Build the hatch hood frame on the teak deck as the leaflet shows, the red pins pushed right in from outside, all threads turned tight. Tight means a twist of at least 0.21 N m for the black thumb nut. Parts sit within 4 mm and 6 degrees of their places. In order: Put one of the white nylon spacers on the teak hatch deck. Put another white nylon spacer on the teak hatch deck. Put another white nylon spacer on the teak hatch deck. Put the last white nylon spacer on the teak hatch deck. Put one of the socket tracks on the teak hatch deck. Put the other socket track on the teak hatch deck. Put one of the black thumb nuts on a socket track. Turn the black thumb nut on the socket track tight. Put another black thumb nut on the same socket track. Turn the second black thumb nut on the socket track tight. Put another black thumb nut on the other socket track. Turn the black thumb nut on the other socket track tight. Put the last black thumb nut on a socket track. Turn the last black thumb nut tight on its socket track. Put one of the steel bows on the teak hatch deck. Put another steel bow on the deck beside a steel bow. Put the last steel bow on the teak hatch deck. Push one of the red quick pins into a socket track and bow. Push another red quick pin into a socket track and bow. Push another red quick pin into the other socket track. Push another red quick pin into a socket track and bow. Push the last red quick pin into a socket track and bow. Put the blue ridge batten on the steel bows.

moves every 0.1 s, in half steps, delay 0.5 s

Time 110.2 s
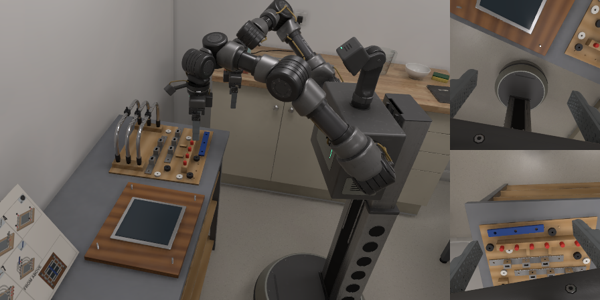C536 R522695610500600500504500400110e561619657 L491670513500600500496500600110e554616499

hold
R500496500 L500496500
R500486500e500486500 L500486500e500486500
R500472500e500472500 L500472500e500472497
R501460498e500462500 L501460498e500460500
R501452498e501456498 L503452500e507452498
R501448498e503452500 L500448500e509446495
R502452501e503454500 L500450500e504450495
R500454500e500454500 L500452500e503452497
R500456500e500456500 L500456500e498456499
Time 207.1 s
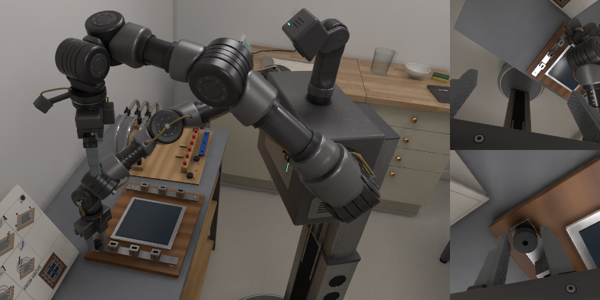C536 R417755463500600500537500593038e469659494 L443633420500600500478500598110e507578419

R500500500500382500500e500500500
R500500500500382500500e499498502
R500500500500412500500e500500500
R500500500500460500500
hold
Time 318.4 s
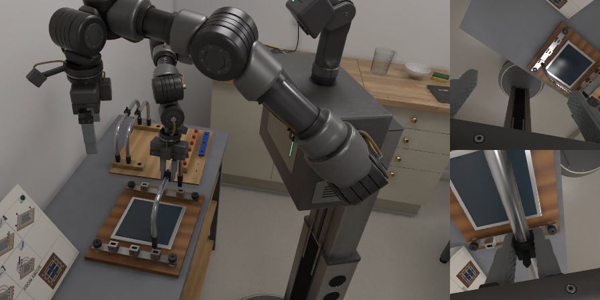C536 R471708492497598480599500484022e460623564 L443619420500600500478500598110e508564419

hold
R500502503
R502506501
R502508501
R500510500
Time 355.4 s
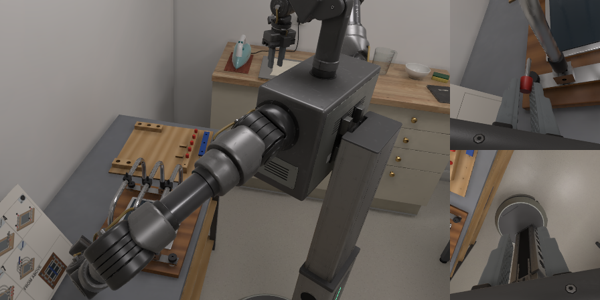C536 R556645588500600500585500553032e613568615 L423744449479548585576563483014e466656372

hold
hold
L500498503
L502500507
L502500510
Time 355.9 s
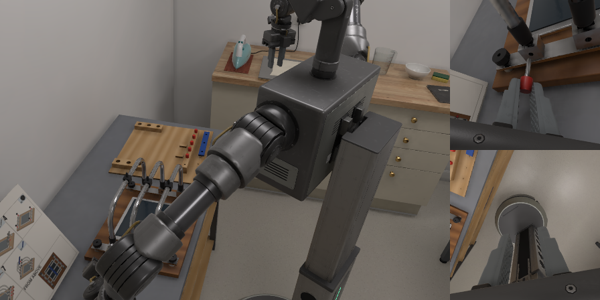C536 R556645588500600500585500553032e613568615 L428754446476546585576564487014e468663373

L503500513
L503500513
L503500513
L501498511
L501498511
L502500510
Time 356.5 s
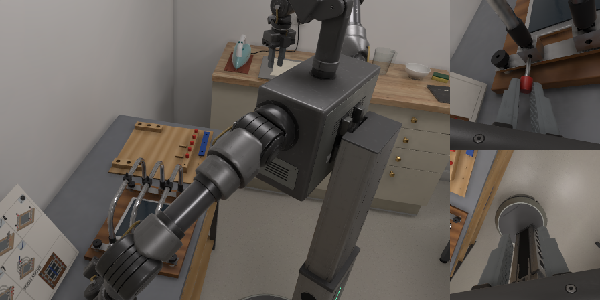C536 R556645588500600500585500553032e613568615 L428754448476546585576564487014e468664374

L501500511
L503500513
L503498513
L501500511
L501500511
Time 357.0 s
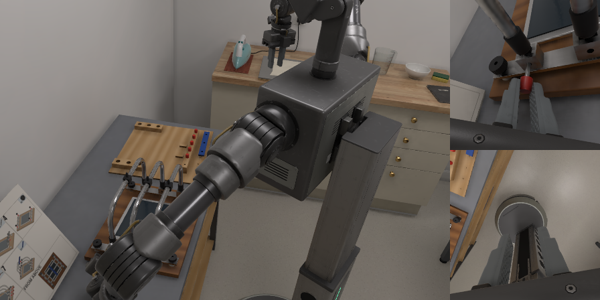C536 R556645588500600500585500553032e613568615 L428754451476546585576564487014e468664375

L501500511
L503498513
L502498510
L501500508
L501500508
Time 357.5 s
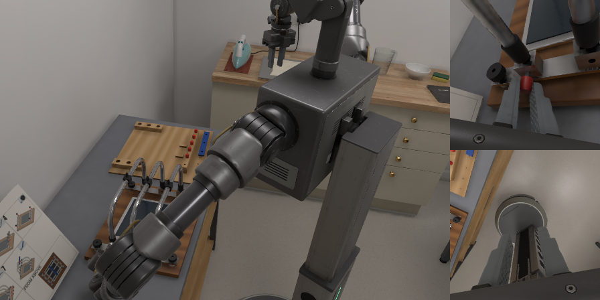C536 R556645588500600500585500553032e613568615 L429754454476546585576564487014e467665375

L500500500500500500500
hold
hold
hold
hold
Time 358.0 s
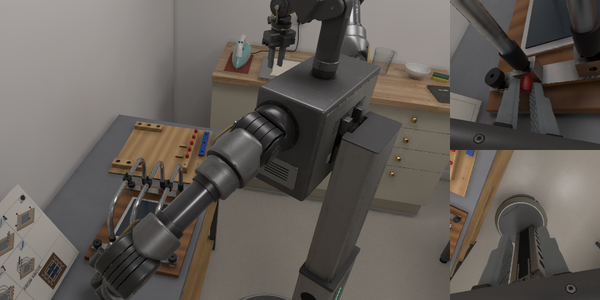C536 R556645588500600500585500553032e613568615 L429754456475546585576564487014e467665376

hold
L500500503
hold
hold
L500500503500500500510
